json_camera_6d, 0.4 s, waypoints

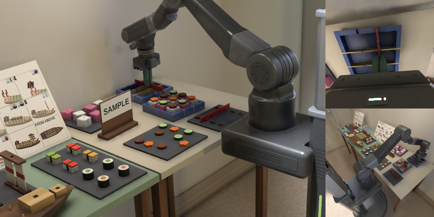R -60 -105 2257, 6 92 38, 72 -31 63, 3. Base. Camera 800, -6 -92 -38
{"arm": {"position": [-0.060, -0.105, 2.257], "rotation": [-0.694, -0.231, 0.682, 0.717, -0.306, 0.627], "gripper": 0.003}, "base": [0.000, 0.000, 0.000]}

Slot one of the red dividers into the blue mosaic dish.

{"arm": {"position": [-0.058, -0.104, 2.259], "rotation": [-0.695, -0.233, 0.680, 0.716, -0.304, 0.628], "gripper": 0.000}, "base": [0.000, 0.000, 0.001]}
